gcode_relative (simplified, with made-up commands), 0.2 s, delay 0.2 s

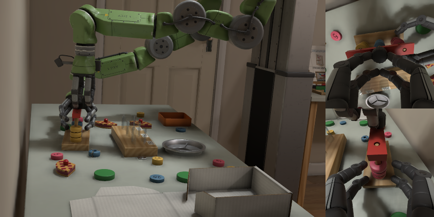R 595 -32 49, 16 84 -52, 98 -18 0, 48, tips 18 -32 146, 18 32 147, -18 32 147, -18 -32 146. L 586 41 130, 0 0 -100, -32 -95 0, 26, tips 18 20 146, 18 -22 146, -18 -6 141, -18 7 141. Base. Camera 778 1387 418, -31 -93 -21, -95 30 7

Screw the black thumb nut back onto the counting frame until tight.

T1 G91 G1 X0.0 Y0.0 Z0.0 A0.0 B0.0 C0.0 S47.5
T2 G91 G1 X6.6 Y5.0 Z-0.9 A0.1 B0.1 C-25.3 S12.1
T2 M100 (thumb) 0.0 3.2 2.1
T2 M100 (index) 0.0 -4.2 2.1
T2 M100 (middle) 0.0 -3.2 1.8
T2 M100 (ring) 0.0 4.0 1.7
